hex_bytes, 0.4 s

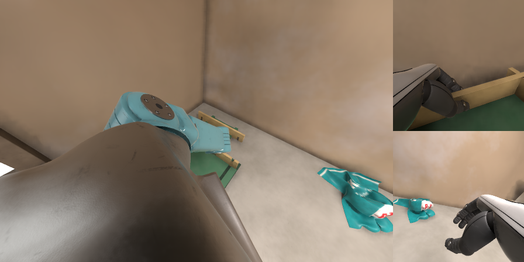R 505 453 -173, 22 83 51, 89 -39 25, 34, tips 15 22 124, 21 71 125, 4 71 125. L -210 578 468, 34 81 47, 79 2 -61, 6, tips 16 -34 125, 22 -54 127, 4 -56 125. Base. Head 69 48. Camera 607, 0 74 67, 100 0 0

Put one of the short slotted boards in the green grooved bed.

800800800800800800A52800800800800800800800800800800800800800800800EAD7BA9B78C283D6AD8997F476A83F800800800800800
